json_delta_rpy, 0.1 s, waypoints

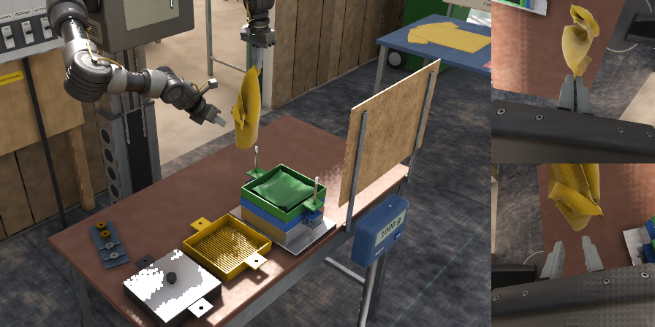R 424 15 234, 0 70 -71, 100 1 1, 29. L 448 172 394, 0 1 -100, -100 -1 0, 2. Base. Camera 1528 -982 1049, -58 60 -55, 71 70 1

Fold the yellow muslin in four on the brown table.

{"right": {"position": {"x": 0.1, "y": -0.4, "z": 0.0}, "rotation": {"roll": -0.4, "pitch": 0.5, "yaw": 0.6}, "grip": 0.28}, "left": {"position": {"x": -0.9, "y": -0.6, "z": -0.8}, "rotation": {"roll": -0.7, "pitch": -0.5, "yaw": -0.1}, "grip": 0.00}}
